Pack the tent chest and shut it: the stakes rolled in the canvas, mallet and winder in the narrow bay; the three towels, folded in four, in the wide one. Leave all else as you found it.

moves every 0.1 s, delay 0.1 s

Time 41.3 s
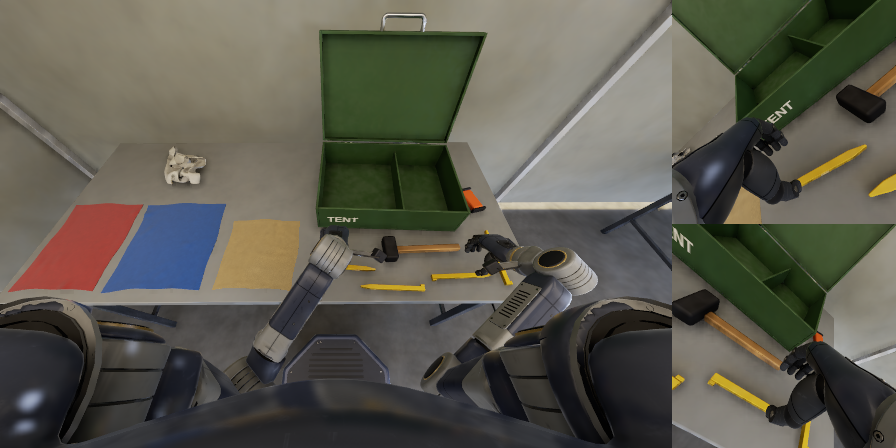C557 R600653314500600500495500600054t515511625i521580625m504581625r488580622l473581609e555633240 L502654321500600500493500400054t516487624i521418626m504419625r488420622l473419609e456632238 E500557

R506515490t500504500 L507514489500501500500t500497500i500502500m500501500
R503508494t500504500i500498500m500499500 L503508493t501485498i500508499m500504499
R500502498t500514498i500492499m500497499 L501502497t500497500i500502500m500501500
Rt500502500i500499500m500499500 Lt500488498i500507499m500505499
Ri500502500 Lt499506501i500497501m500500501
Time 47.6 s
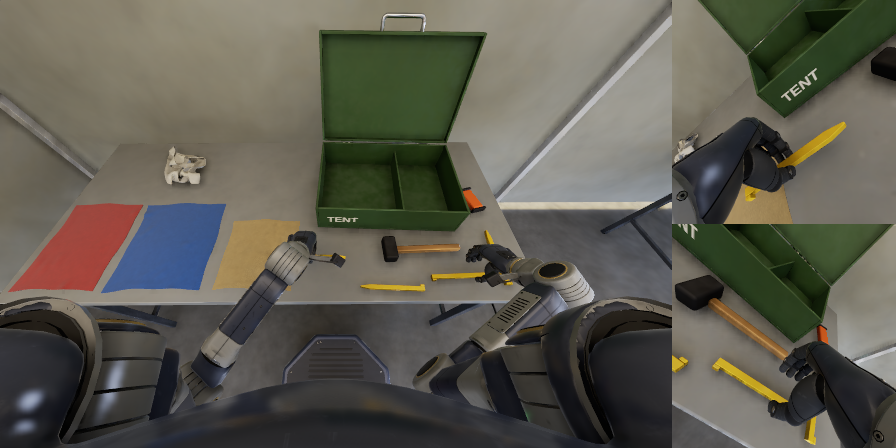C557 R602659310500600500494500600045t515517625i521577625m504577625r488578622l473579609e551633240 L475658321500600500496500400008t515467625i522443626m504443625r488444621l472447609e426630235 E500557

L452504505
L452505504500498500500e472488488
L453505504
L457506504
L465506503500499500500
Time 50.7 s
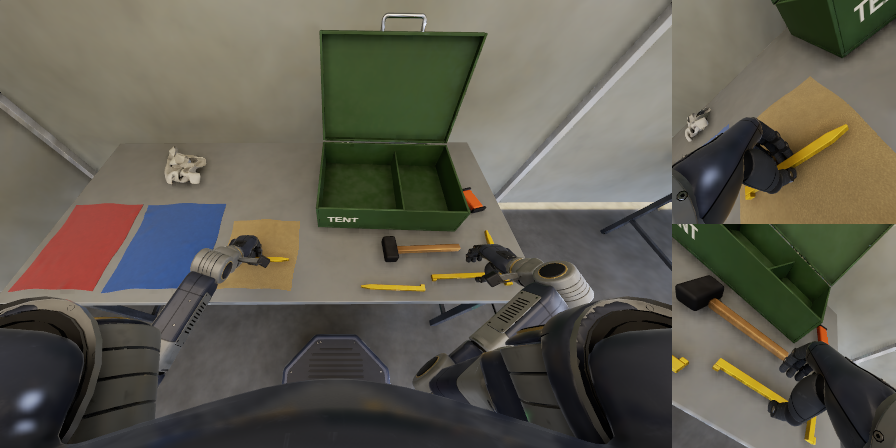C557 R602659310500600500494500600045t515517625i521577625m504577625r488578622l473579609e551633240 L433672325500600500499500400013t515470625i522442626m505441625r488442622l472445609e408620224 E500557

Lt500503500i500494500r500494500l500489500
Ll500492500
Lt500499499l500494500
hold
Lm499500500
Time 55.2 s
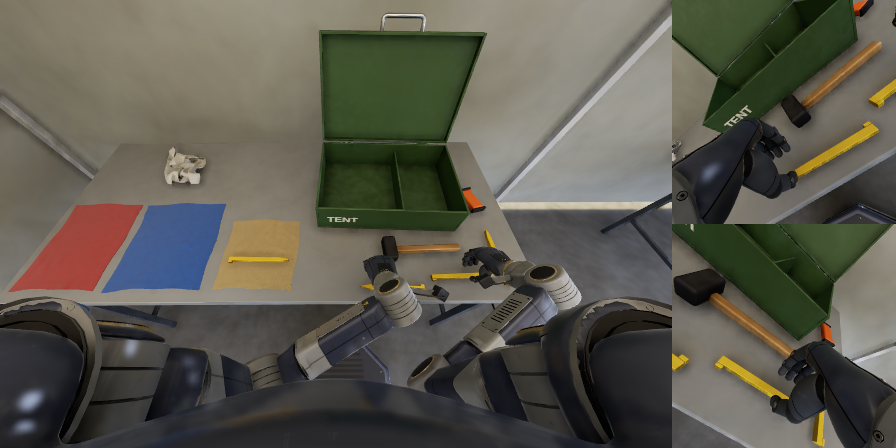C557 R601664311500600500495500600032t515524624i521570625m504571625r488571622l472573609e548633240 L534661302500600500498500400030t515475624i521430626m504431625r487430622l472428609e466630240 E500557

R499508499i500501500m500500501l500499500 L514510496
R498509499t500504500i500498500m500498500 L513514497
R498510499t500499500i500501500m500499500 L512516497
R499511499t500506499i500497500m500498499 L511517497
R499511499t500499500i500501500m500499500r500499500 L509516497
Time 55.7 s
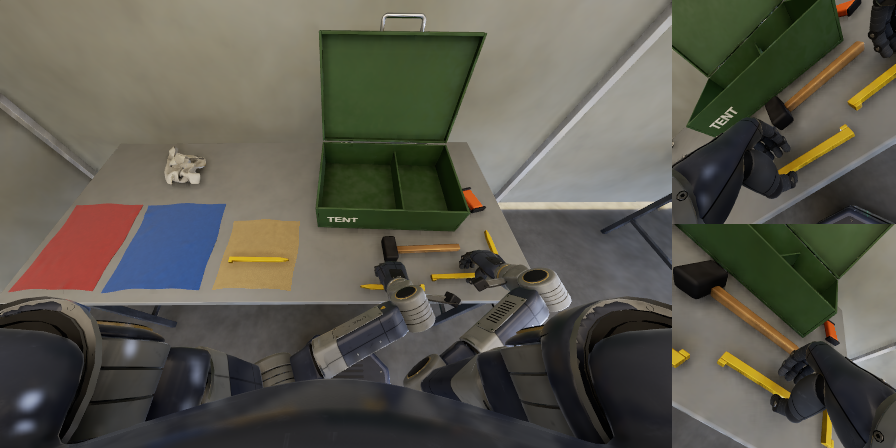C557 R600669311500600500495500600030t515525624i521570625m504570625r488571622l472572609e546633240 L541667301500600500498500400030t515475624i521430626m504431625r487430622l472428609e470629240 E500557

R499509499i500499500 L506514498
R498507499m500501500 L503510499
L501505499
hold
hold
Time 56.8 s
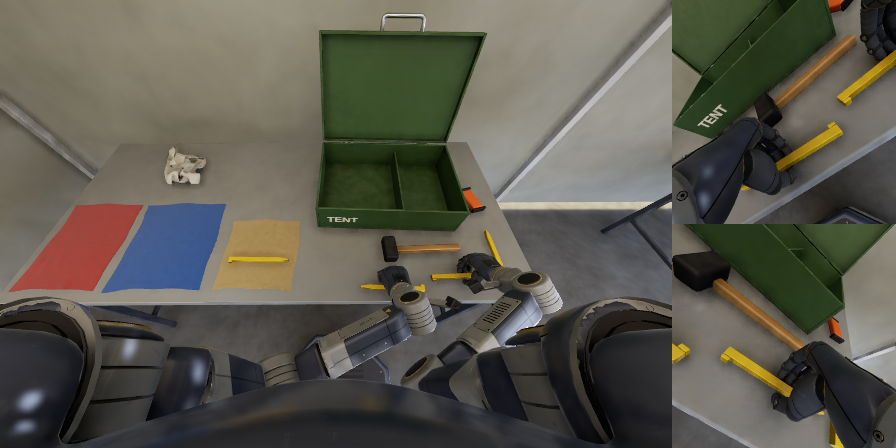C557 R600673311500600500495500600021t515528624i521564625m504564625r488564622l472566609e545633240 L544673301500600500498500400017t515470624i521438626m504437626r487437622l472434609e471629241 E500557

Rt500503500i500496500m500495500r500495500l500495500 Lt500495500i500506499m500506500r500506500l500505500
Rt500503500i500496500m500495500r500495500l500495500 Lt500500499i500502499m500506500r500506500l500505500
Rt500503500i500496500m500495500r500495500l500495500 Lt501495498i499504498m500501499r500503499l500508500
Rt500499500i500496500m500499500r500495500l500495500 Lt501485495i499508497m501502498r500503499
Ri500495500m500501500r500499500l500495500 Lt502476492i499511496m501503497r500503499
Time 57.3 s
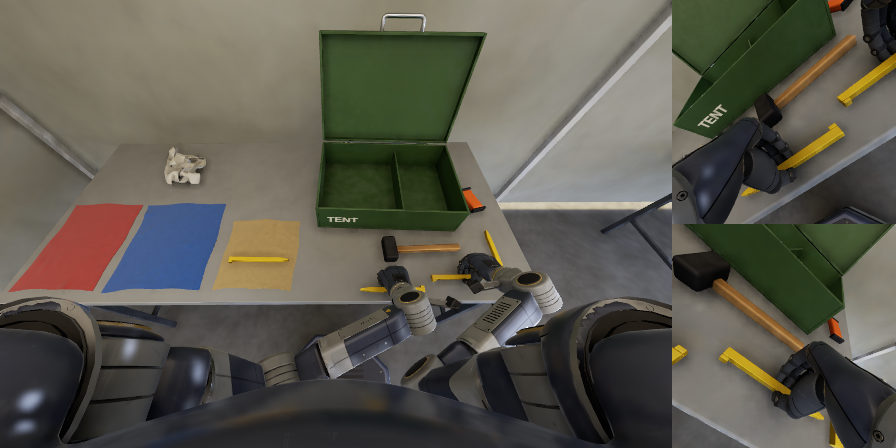C557 R600673311500600500495500600012t515531624i521558625m504557626r488556622l472558609e545633240 L544673301500600500498500400011t515470625i521444625m503444626r487445622l472443609e471629241 E500557

Rt500505499i500499499m500498499r500499499 Lt502476492i499512496m501505498r501502499l501502500
Rt501514496i500496498m500496498r500498499 Li499513495m500505498r501503499
Rt502522493i500493496m500493497
Rt501522492i499490496 Lt501478492
Rt501520493i499489495r500497499
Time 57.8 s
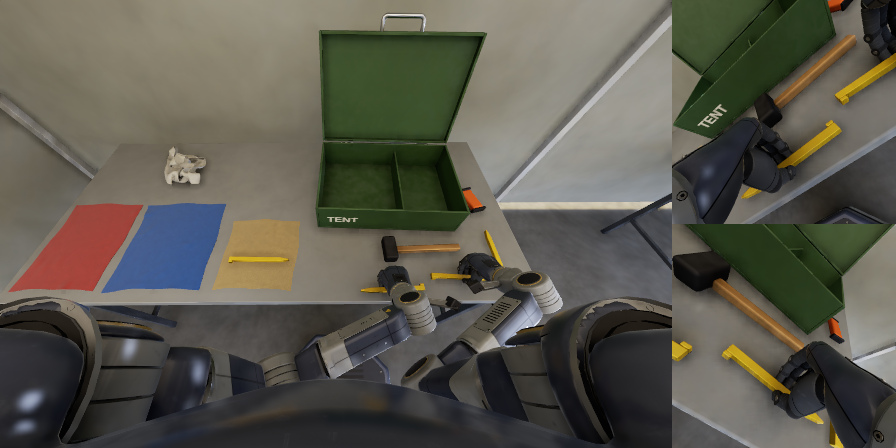C557 R600673311500600500495500600009t516533624i521557625m504556625r488554622l472553609e545632240 L544673301500600500498500400009t516467624i521443626m504443625r488445622l473447609e471629241 E500557

Ri499488496 L499500499
hold
hold
R499494499 L498494500
R499487499 L497487500
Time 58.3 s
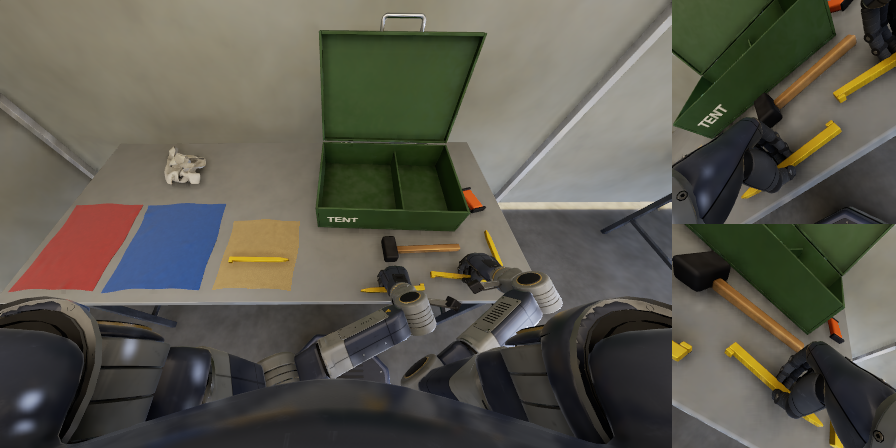C557 R600673311500600500495500600008t516533624i520558625m504556625r487553621l472553609e545633240 L544673301500600500498500400009t515467624i521443626m504443625r488445622l473448609e471629241 E500557

R498483499 L496483500
R497482499 L494482500
R496483499t499519493i500488495m501494497r501497499 L491483501
R495485499 L488485503
R493487500 L480487506
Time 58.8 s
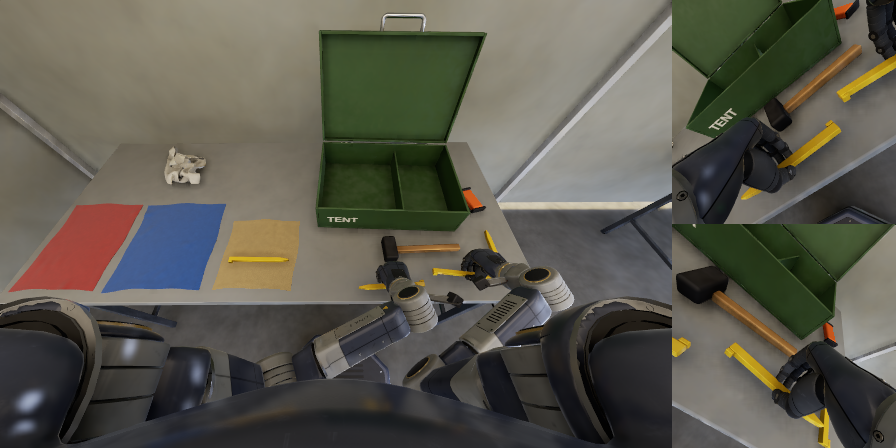C557 R599664310500600500495500600008t516533624i521557625m504556625r488553621l472553609e546633239 L541664301500600500498500400009t515467624i521443626m504443625r488445622l473448609e470629241 E500557

R491488500 L472488508
R488489499 L464488510
R485490499 L457489512
R483491500 L452490513
R482491499 L450491514
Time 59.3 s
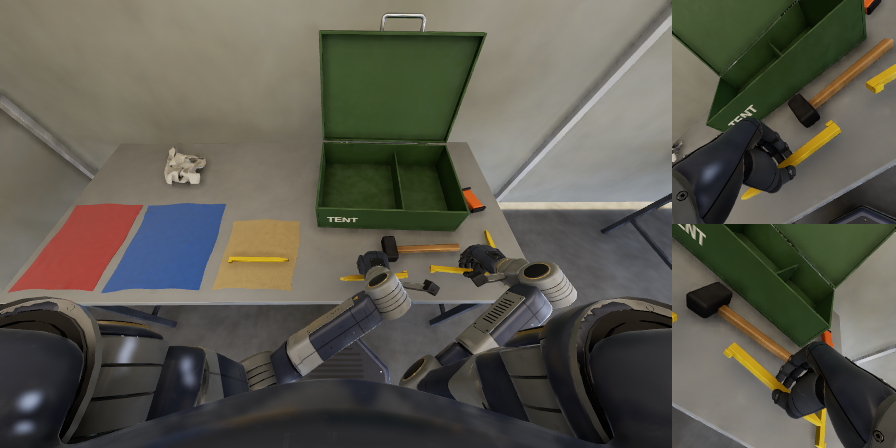C557 R593658311500600500495500600008t516533624i521557625m504556625r488553622l472553609e542632239 L522658307500600500498500400009t515467624i521443626m504443625r488445622l473448609e456632241 E500557

R481492499500501500500 L450493514
R482493499 L450495514t500478492r500504498
R481494500e483497499 L452497513
R480495500e482497499 L454498511
R480495500 L454500511
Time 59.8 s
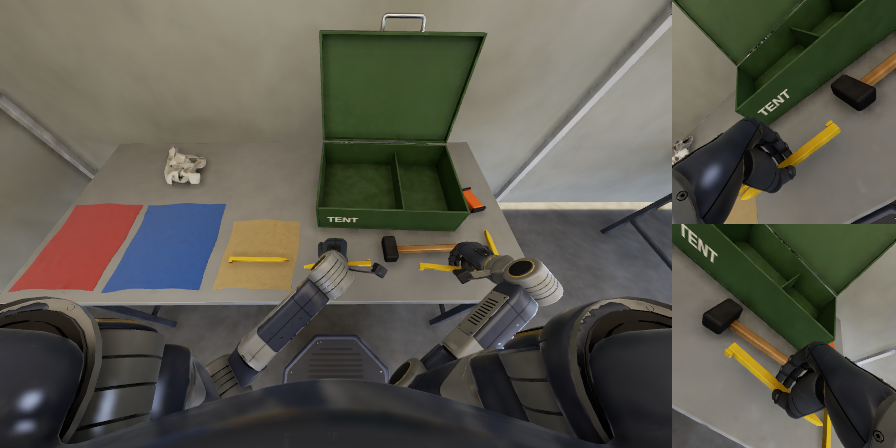C557 R585655311500600500496500600008t516533624i521557625m504556625r488553622l472553609e536631238 L498655314500600500498500400009t515467624i521443626m504444625r487445622l473448609e443633239 E500557

R477495500 L452502511500499500500
R476495500 L450503511e474494490
R474495501 L449503512e475494489
R473496501500501500500 L450504512
R473497501 L451505511
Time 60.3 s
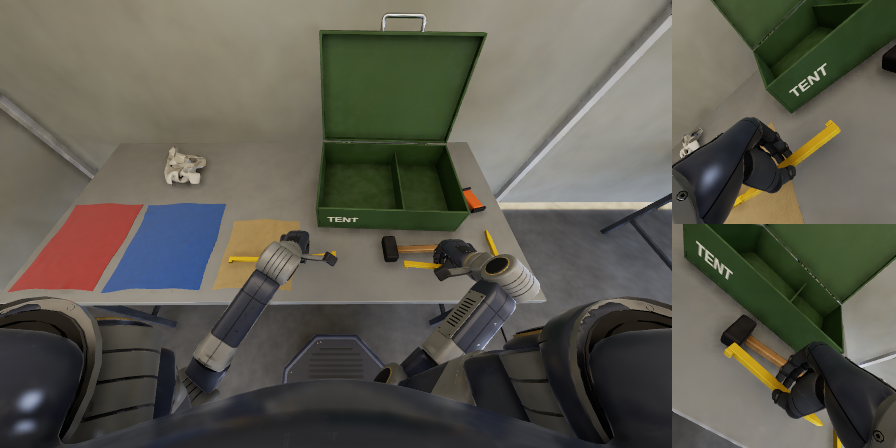C557 R571653311500600500496500600008t516533624i521557625m504556625r488553622l472553609e524627234 L469657321500600500498500400009t515467624i521443626m504444625r487446622l473448609e427630232 E500557

R473497501 L454506509
R474497501e480489490 L457506508e491496492
R475497501t498519494 L462506507e493497495
R477498501 L467506506501499500500t499478492r501503499e495498496
R479499500 L475507504e496498497
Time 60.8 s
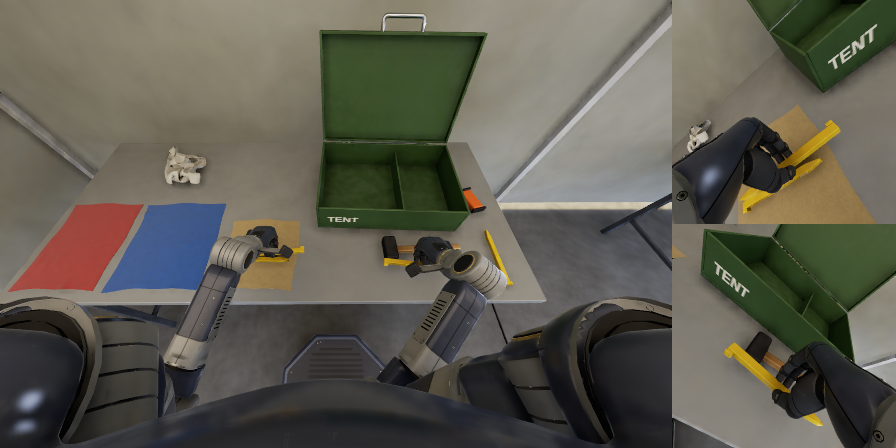C557 R556651312500600499497501600008t516533624i521557625m504556625r488553622l472553609e515622228 L446660326500600500499500400009t515467624i521443626m504444625r487446622l473448609e423628227 E500557

R482499500501501500500 L481507503e496498498
R483499500 L486509501500500501500e497498498
R483500500500500500500 L489510500e497498498
R484500500 L490511500e496498498
R486500500 L491511500e496498498
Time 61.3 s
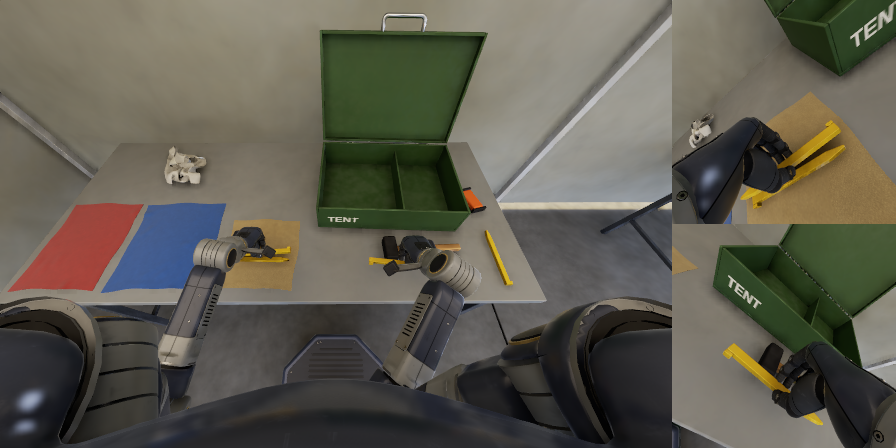C557 R547651313500600500498500600009t516533624i521557625m504556625r488553622l472553609e510617224 L437665328500600500499500400009t515467624i521443626m504444625r488445622l473448609e422627226 E500557

R490500499 L495509500
R492499499 L497507499
R496499499 L500504499
hold
R501500499
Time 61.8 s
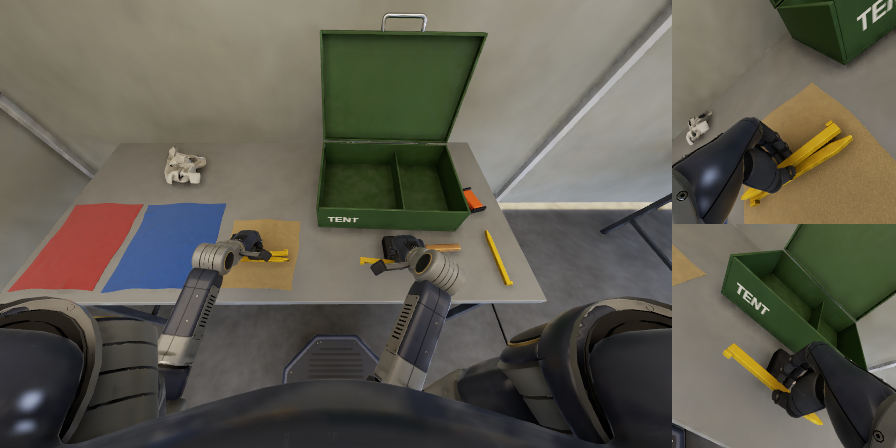C557 R542651313500600500497500600009t516533624i521557625m504556625r488553622l472553609e508615222 L434670328500600500499500400009t515467624i521443626m504444625r488445622l473448609e421626225 E500557

hold
L500499499
hold
R501500499
R502500499
R502500499
hold
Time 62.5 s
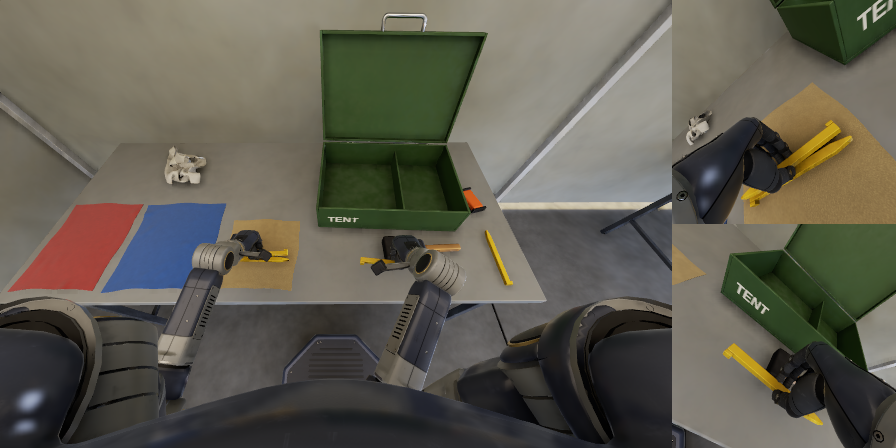C557 R542651313500600500497500600009t516533624i521557625m504556625r488553622l472553609e508615222 L434670328500600500499500400009t515467624i521443626m504444625r488445622l473448609e421626225 E500557

hold
L501499500500502500500
L502499500500503500500
L502500500500503500500
L501500501500503500500t498479492m500504498
hold
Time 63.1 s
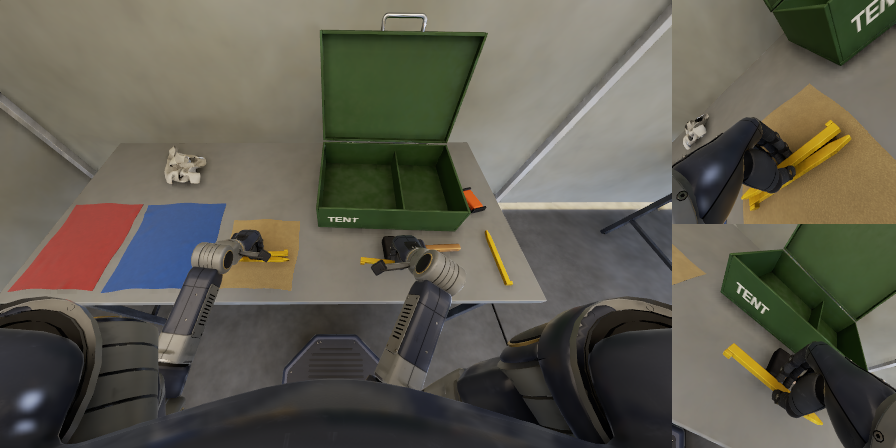C557 R542651313500600500497500600009t516533624i521557625m504556625r488553622l472553609e508615222 L434670329500600500495500400009t515467624i521443626m504444625r488445622l473448609e420626226 E500557

hold
L501499499
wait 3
L501499499
hold
L501499499
hold
hold
Lt499489497i500507498m500502499r500502499
Lt499500500i500501500m500501500r500501500
Lt500502500i500499500m500499500r500498500l500498500
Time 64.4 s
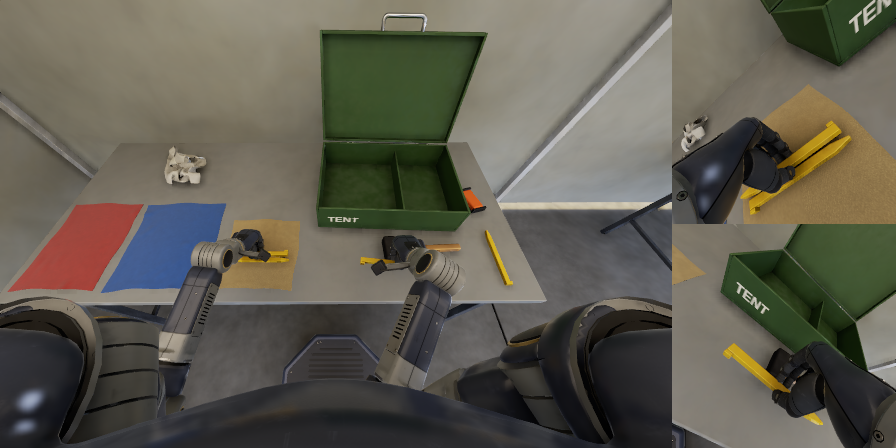C557 R542651313500600500497500600009t516533624i521557625m504556625r488553622l472553609e508615222 L435670329500600500494500400009t514467624i521443626m503443625r487445622l473448609e420626226 E500557

Lt500502500i500497500m500497500r500497500l500497500
Lt500503500i500496500m500495500r500496500l500495500
Lt500505500i500492500m500492500r500491500l500491500
Lt500502500l500492500
Rt498520493m500495498r500496498 Li500496500l500493500
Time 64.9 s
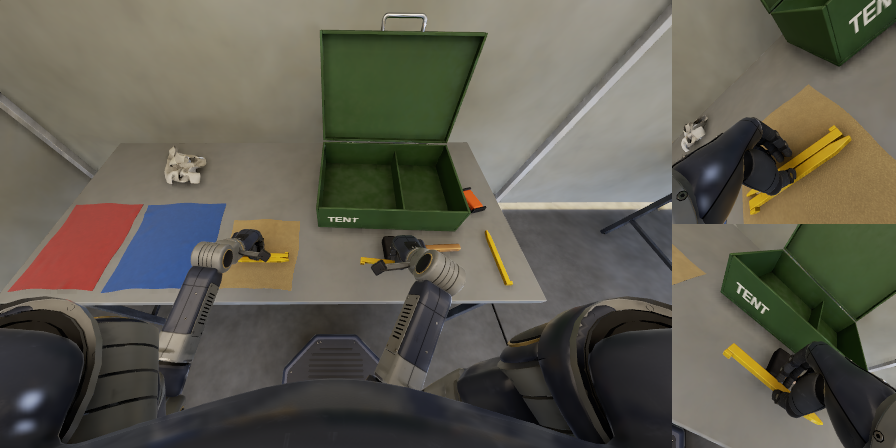C557 R542651313500600500497500600009t516533624i521557625m504556625r488553622l472553609e508615222 L435670329500600500494500400021t514473625i521437626m503437625r487438622l473440609e420626226 E500557

Lt501499500m501499500l500493500
Ll500495500
hold
hold
R494500499e489491501 L501492499
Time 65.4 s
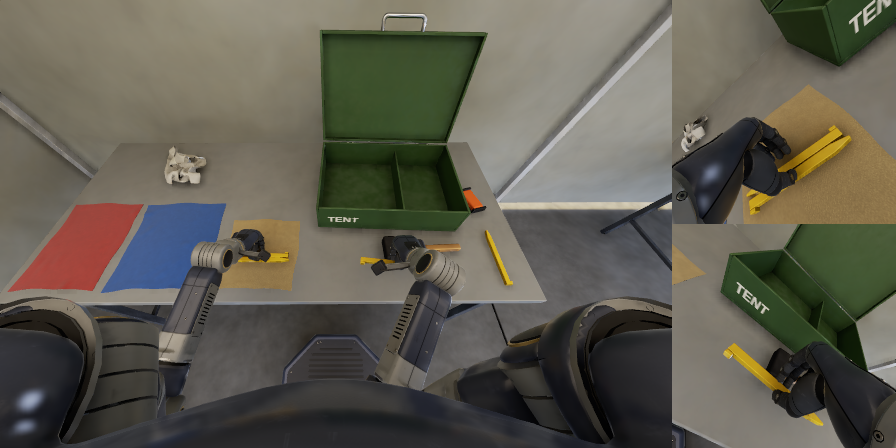C557 R542651313500600500497500600008t515533624i521557625m504556625r487553621l472553609e508615222 L435670329500600500494500400023t515472625i521434626m504434625r487434622l473432609e420626226 E500557

R487500500e479482501 L500484499t500501500m500499500r500499499l500499500
R480499501e475477501 L498481498500501500500
R476499502e475474499 L496481498i500499500r500498500l500498500
R470500503e479474495 L491483498l500499500
R466500503e479471494 L484484497500501500500t500501500m500499500l500499500
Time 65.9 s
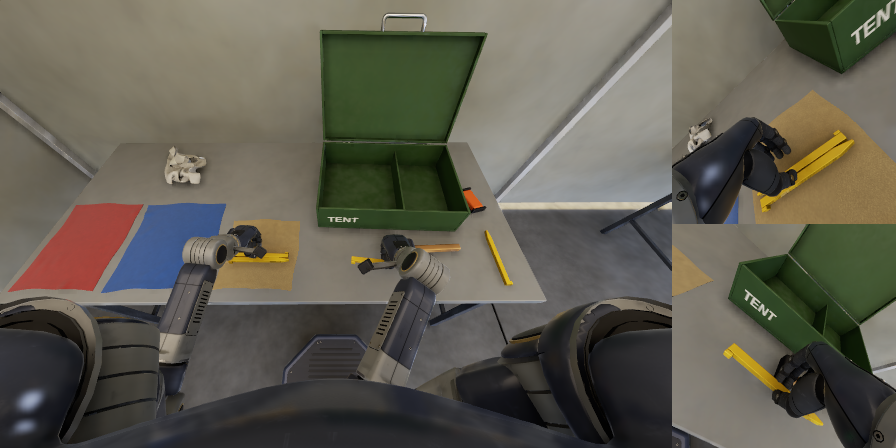C557 R532652314500600500498500600008t515533624i521557625m504556625r487553621l472553609e496603222 L434662329500600500493500400024t515473625i521434626m504433626r487433621l472431609e419626227 E500557

R461501503e474461497 L475486496
R457500504501501500500e474454500 L469486496500502500500t500502500i500498500m500498500r500499500l500499500
R463500504 L463488495500502500500m500499500
R481499502 L462489495500502500500l500499500
L477492496
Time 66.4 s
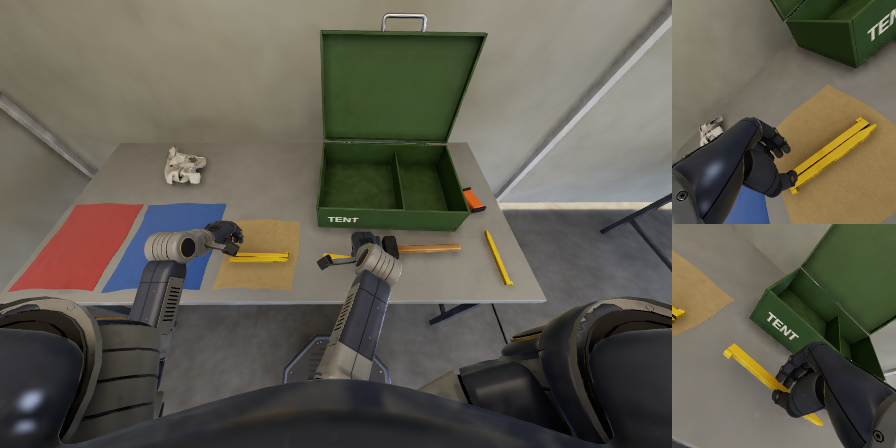C557 R512652316501600500498500600008t515533624i521557625m504556625r487553621l472553609e486586220 L417655327500600500490500400028t515475625i521432626m504432626r487431622l472430609e411621226 E500557

R502500499 L494496498
hold
hold
L491499498t500499500i500501500
L479497496501501500500t500500499i500500499
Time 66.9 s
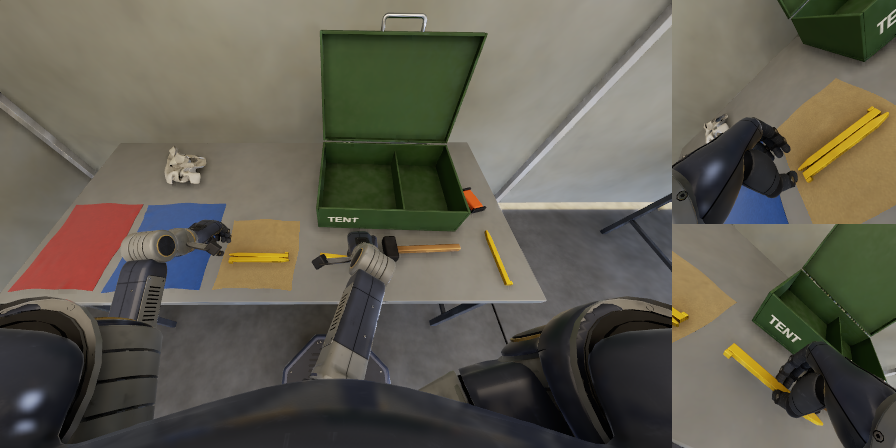C557 R512652316500600500498500600008t515533624i521557625m504556625r487553621l472553609e486586220 L413653326500600500490500401028t515475625i521431626m504432626r487431622l472429609e408620225 E500557

L470495494501502500500
L464493493t500501500m500499500r500499500l500499500
R501499499 L459493493500501500500i500499500
L457493493500502500500t500502500i500498500m500498499r500498500l500498500
L456492493500502501500t500501500m500499500
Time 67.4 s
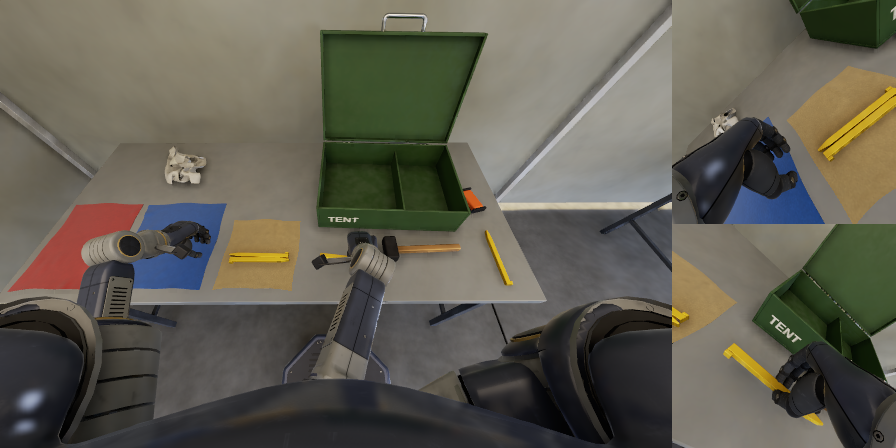C557 R512652316500600500498500600008t515533624i521557625m504556625r487553621l472553609e486586220 L394651323500600500487500401029t515475624i521431625m504431626r487430622l472429609e400613223 E500557

L457492493500502501500t500502500m500498500r500498500l500498500
L460493493i500499500
L464493493501501500500
L471494494
L478496496500501500500
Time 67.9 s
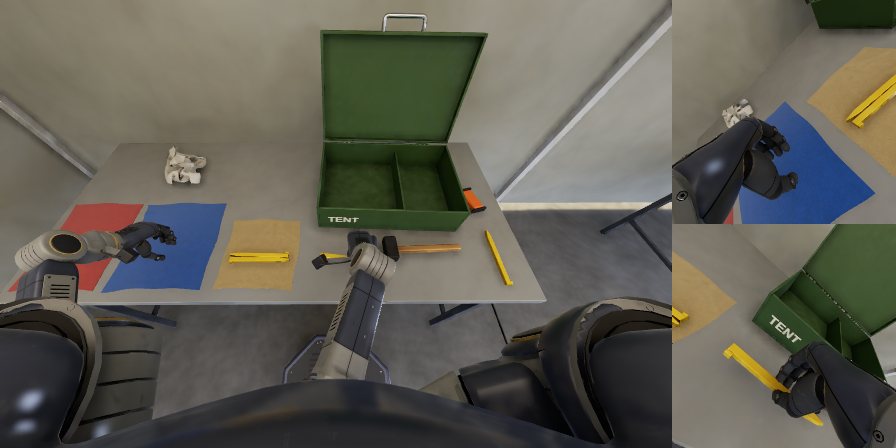C557 R512652316500600500498500600008t515533624i521557625m504556625r487553621l472553609e486586220 L372647320500600501484501401033t515477624i521429625m504429625r487428622l472427609e393606224 E500557

L489498497
hold
L501499499
hold
hold
hold
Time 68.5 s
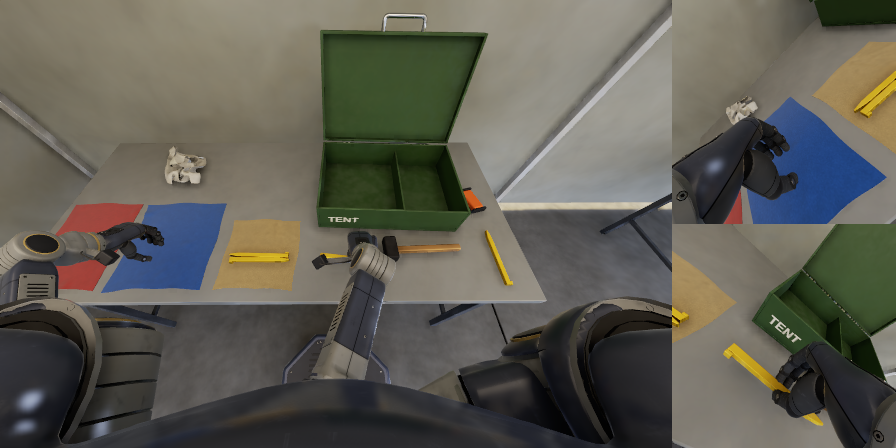C557 R512652316500600500498500600008t515533624i521557625m504556625r487553621l472553609e486586220 L367646319500600500483500401033t515477624i521429625m504429625r487428622l472427609e392605224 E500557

R500499501500501500500
R500499503500502500500e500501503
R499498505500503500500e501504502
R498497507500504501500e501505503
R498497508500505501500e502506504
R497497510500506500500e503509503
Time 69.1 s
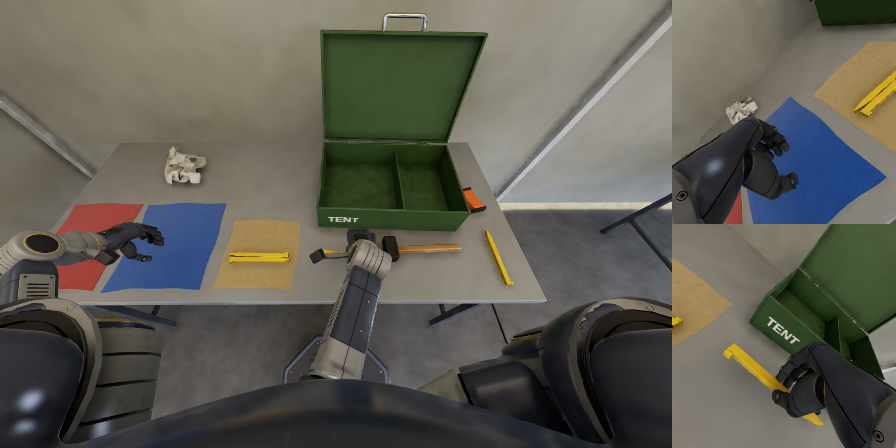C557 R511651319500600500504500600008t515533624i521557625m504556625r487553621l472553609e487588222 L367646319500600500483500401033t515477624i521429625m504429625r487428622l472427609e392605224 E500557

R496496511500506500500e505512503
R495495511500506500500e507516503
R493494512500506500500e511522503
R492496511500506500500e517530503
R495500507501504500500e524534502
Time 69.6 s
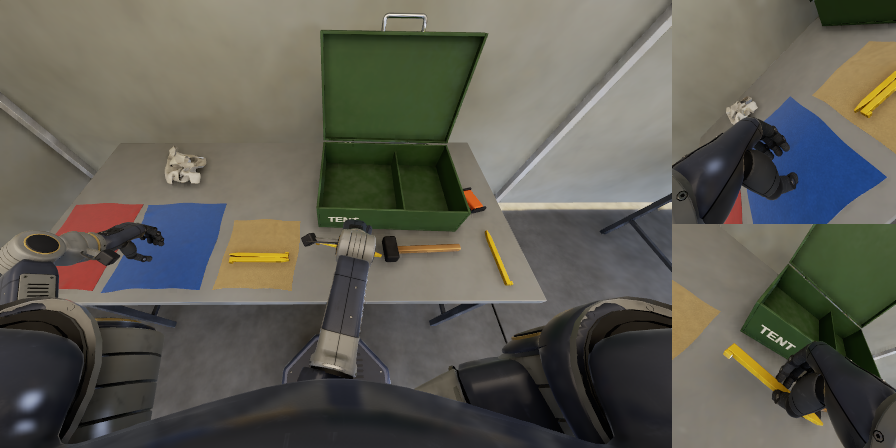C557 R508649325500600499514501599008t515533624i521557625m504556625r487553621l472553609e490595224 L367647319500600500483500401033t515477624i521429625m504429625r487428622l472427609e392605224 E500557

R499506502e529536501
R501510499500499501500e533535501
R502511496500498501500e537534500
R501510491500496501500e542532497
R500509488500495500500e546530497
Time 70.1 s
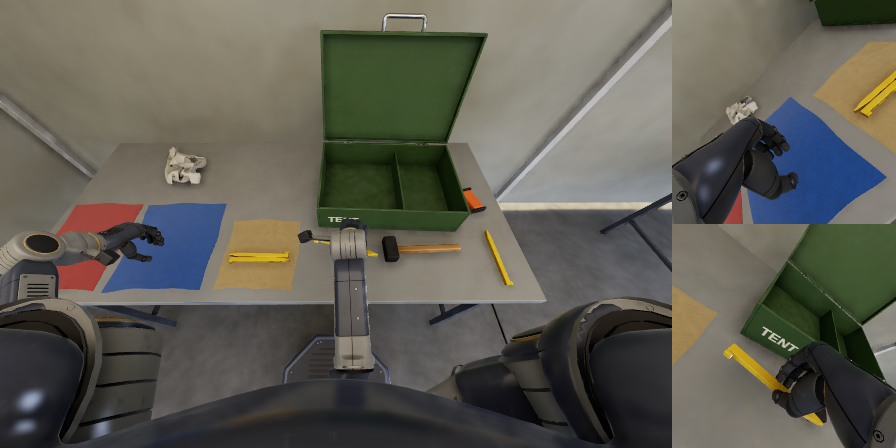C557 R507653327500600500516500599008t515533624i521557625m504556625r487553621l472553609e507614224 L367647319500600500483500401033t515477624i521429625m504429625r487428622l472427609e392605224 E500557

R500507487500495500500e549527500
R501506487500495500500e551524505
R501505489500495500500e551520510
R502503492500495501500e550516516
R502501494499496501500e546512520
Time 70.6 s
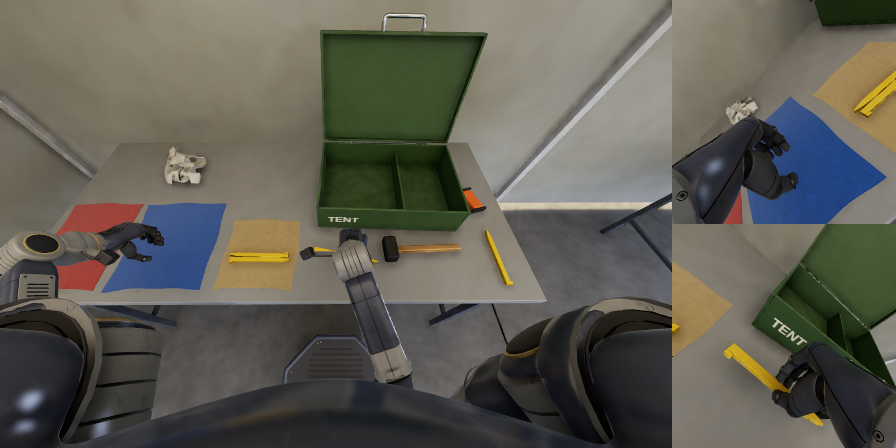C557 R506657320501600501506499600008t515533624i521557625m504556625r487553621l472553609e539630227 L367646319500600500483500401033t515477624i521429625m504429625r487428622l472427609e391605224 E500557

R502499495499496500500e537508520
R502497496500497500500e527504516
R501494497500497500500e520502514
R499490499500496500500e519502521
R497486502500496500500t497520492i499489496e520502531
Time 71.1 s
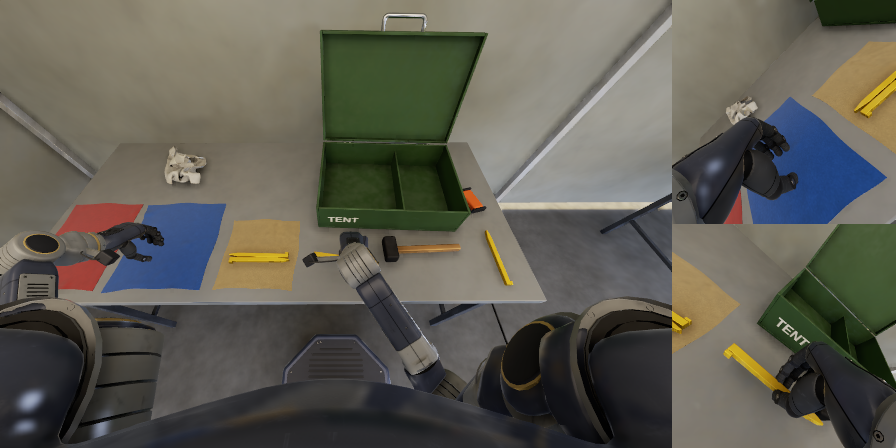C557 R507655319500600500500500600008t515533624i521557625m504556625r487553621l472553609e554633236 L367647319500600500483500401033t515477624i521429625m504429625r487428622l472427609e391605224 E500557

R495483504500497501500e520500537
R495483504500498500500e517497538
R494484503
R493485502
R494486502499499501500
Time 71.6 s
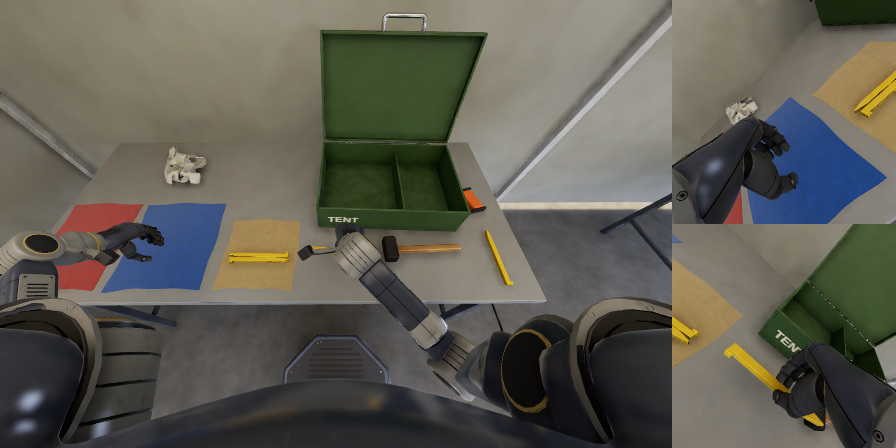C557 R504648321500600500495500600008t515533624i520558625m504556625r487553621l472553609e561632251 L367646319500600500483500401033t515477624i521429625m504429625r487428622l472427609e391605224 E500557

R494487501
R495489501
R496491500
R497493500
R499495500e502496511
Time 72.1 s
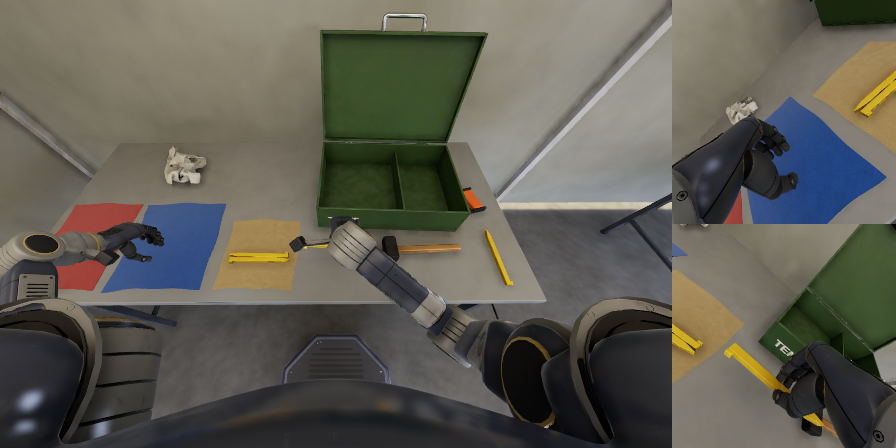C557 R500641322500600499494501600008t515533624i520558625m504556625r487553621l472553609e562629265 L367646319500600500483500401033t515477624i521429625m504429625r487428622l472427609e391605224 E500557

R500497499
hold
hold
hold
R489503499501499500500
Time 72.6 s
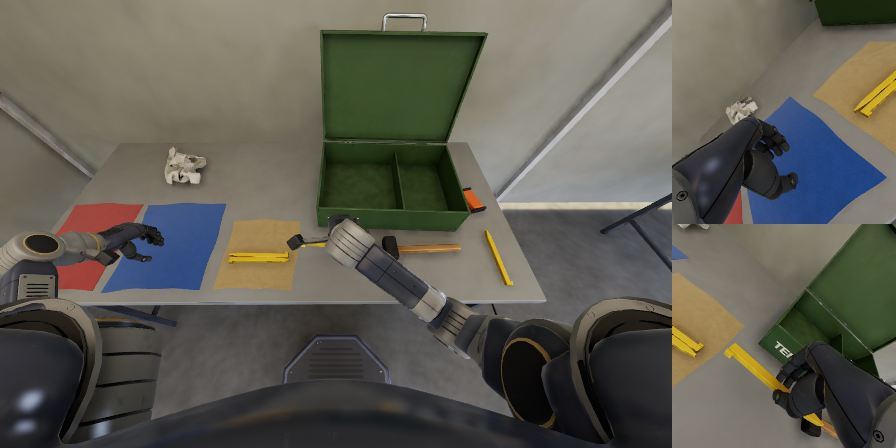C557 R499640322500600500494500600008t515533624i520558625m504556625r487553621l472553609e563628266 L367646319500600500483500401033t515477624i521429625m504429625r487428622l472427609e391605224 E500557

R477506500
R467508500500498499500
R461510500500498500500
R457511500501498500500
R456512500501498500500
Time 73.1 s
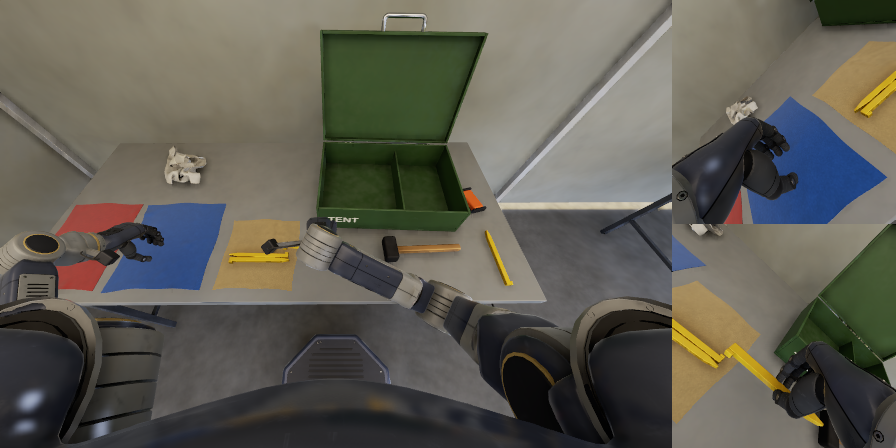C557 R483644322501600500492500600008t515533624i520558625m504556625r487553621l472553609e557625275 L367647319500600500483500401033t515477624i521429625m504429625r487428622l472427609e391605224 E500557

R456513500500498501500e473486522
R458513501500498501500
R459514501
R458515501
R458515501
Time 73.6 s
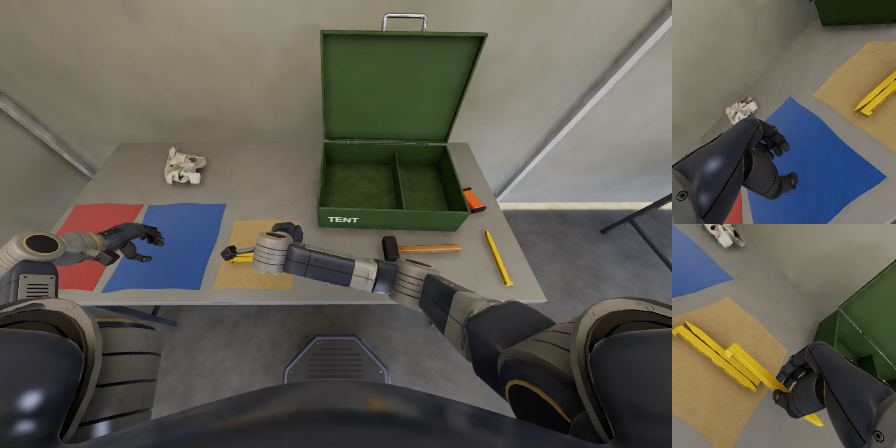C557 R457653323501600500489500599008t515533624i520558625m504556625r487553621l472553609e537616287 L367647319500600500483500401033t515477624i521429625m504429625r487428622l472427609e392605224 E500557

R459516501
R463517501
R470516501
R480514501
R488513500
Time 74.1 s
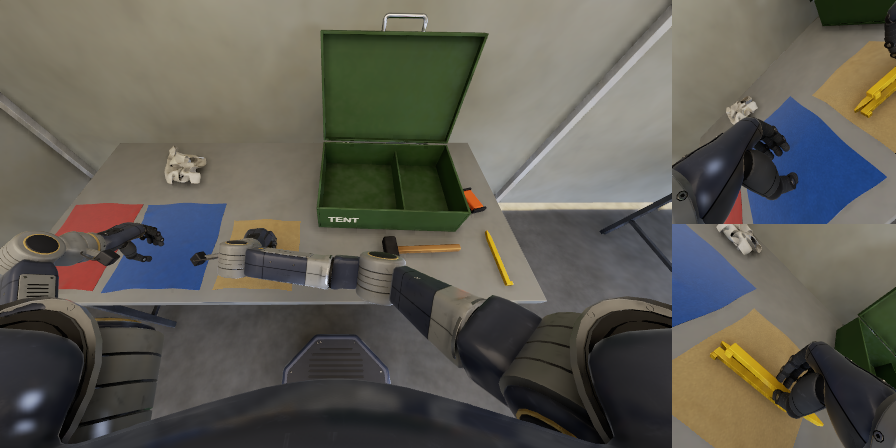C557 R439662324501600500489500599008t515533624i520558625m504556625r487553621l472553609e520609286 L367647319500600500483500401033t515477624i521429625m504429625r487428622l472427609e392605224 E500557

R493513500
R495512500
R497510500
R498507499
R500504499
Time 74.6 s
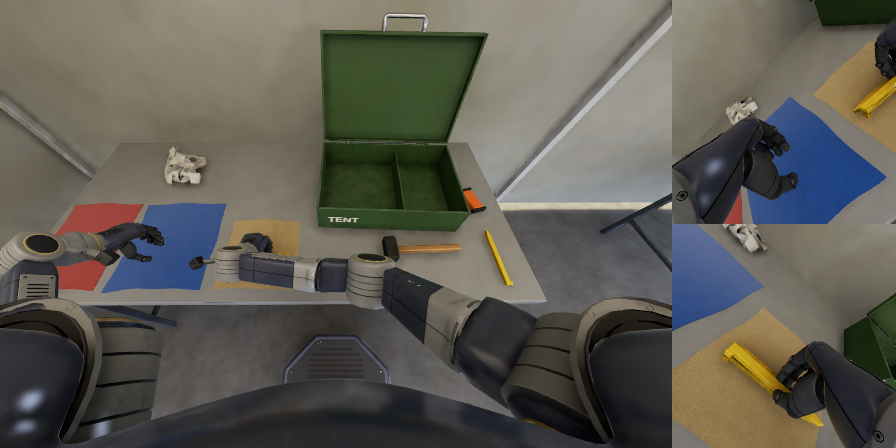C557 R435669324501600500489500599008t515533624i520558625m504556625r487553621l472553609e516608284 L367647319500600500483500401033t515477624i521429625m504429625r487428622l472427609e392605224 E500557

hold
hold
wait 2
Rt498514495i500491497m500495498r501497499
Rt499505499i500497499m500498499r500499500
Rt500499500i500501500m500501500r500501500l500501500
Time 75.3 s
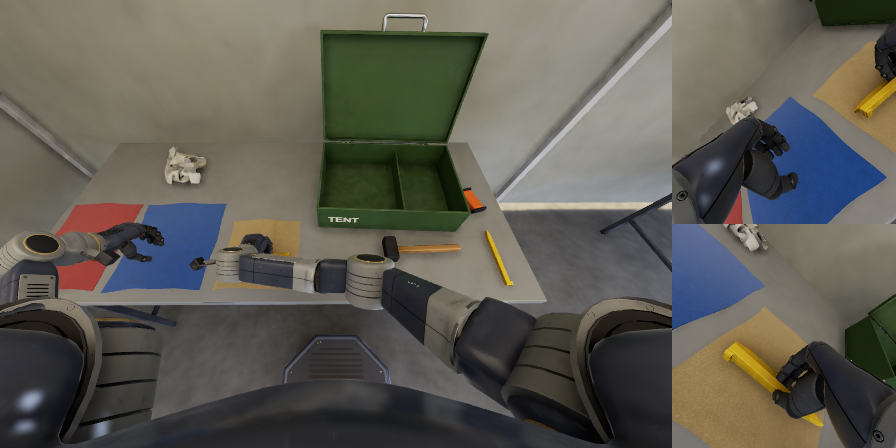C557 R435669324501600500489500599009t515532624i520558625m504556625r488553622l472553609e516608284 L367647319500600500483500401033t515477624i521429625m504429625r487428622l472427609e392605224 E500557

Rt500498500i500502500m500502500r500502500l500503500
Rt500498500i500504500m500504500r500504500l500504500
Rt500497500i500504500m500505500r500505500l500505500
Rt500496500i500505500m500507500r500509500l500509500
Rt500498500r500509500l500508500
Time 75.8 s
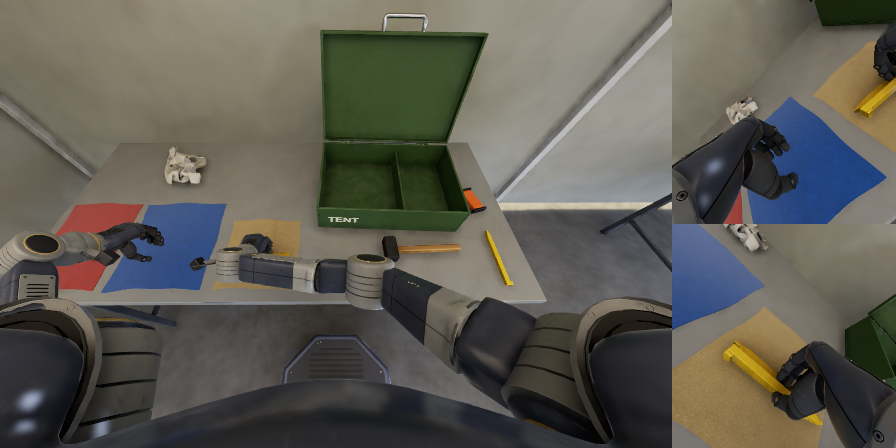C557 R435669324501600500489500599019t515528624i520563625m504562625r487559622l472559609e516608284 L367647319500600500483500401033t515477624i521429625m504429625r487428622l472427609e392605224 E500557

Ri501502500l500508500
Rt500501500i501501500l500505500
hold
hold
R502492499i500501500m500501500
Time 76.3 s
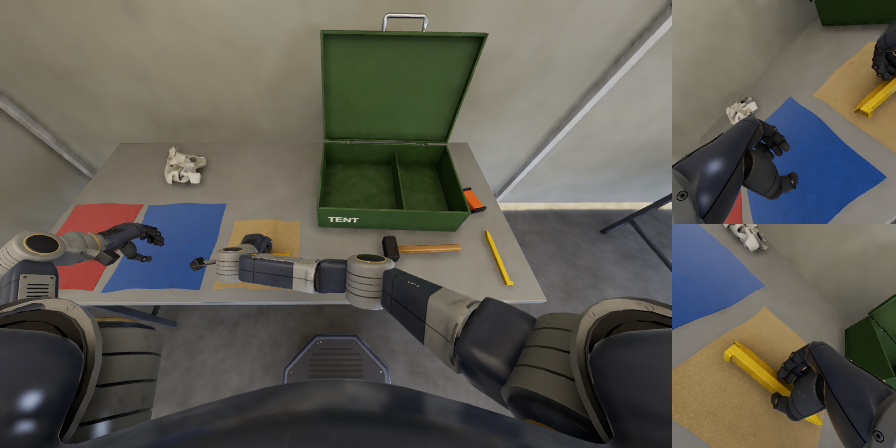C557 R435669324501600500489500599022t515528624i521565625m504565625r487566622l472568609e516608284 L367647319500600500483500401033t515477624i521429625m504429625r487428622l472427609e392605224 E500557

R502484499t500499500r500501500l500501500e502496506
R503480499500501500500i500501500
R505481499500502500500i500501500m500502500r500501500l500502500
R511483498500503500500t500499500i500501500r500501500
R518485498500504500500t500498500i500502500r500501500
